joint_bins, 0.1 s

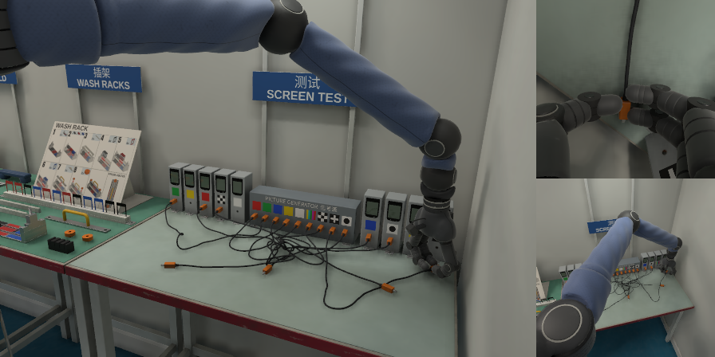R joints 100 57 123 67 50 12 126, 273 -1125 13, 7 -12 -99, 97 25 4, 4, tips 0 -15 158, 15 9 159, -15 13 160. Torso joints 768. Base. Camera -601 -589 543, 95 -12 -30, -12 -99 2

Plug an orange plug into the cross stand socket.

122 118 121 135 128 121 115 0 128 128 128 128 128 128 128 128 128 128 128 128 128
